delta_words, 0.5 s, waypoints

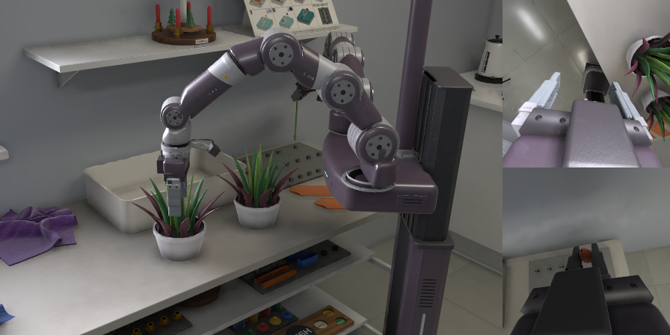R 206 678 2379, -44 71 56, 79 0 62, 21. L -162 638 1297, 0 100 0, 3 0 100, 94. Base. Camera 922, 1 39 92, 100 -2 0

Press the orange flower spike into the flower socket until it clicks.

R left 49 up 46 near 170 tipnear 7 tipright 2 close 21 L near 1 tipaway 0 B500500500
